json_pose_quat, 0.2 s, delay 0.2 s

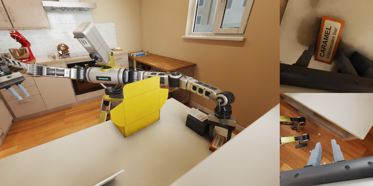R 470 -271 1014, 3 47 -88, 100 -5 1, 26. L 366 731 810, 15 8 -99, -46 -88 -14, 62. Base. Camera 897 461 1309, -87 -21 -45, -22 98 -3
{"right": {"position": [0.470, -0.271, 1.014], "rotation": [0.165, -0.702, -0.669, -0.178], "gripper": 0.026}, "left": {"position": [0.366, 0.731, 0.810], "rotation": [0.056, -0.967, 0.241, -0.064], "gripper": 0.062}, "base": [0.000, 0.000, 0.000]}

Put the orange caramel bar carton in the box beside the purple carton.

{"right": {"position": [0.469, -0.271, 1.014]}, "left": {"position": [0.367, 0.732, 0.803], "rotation": [0.057, -0.967, 0.241, -0.065]}}
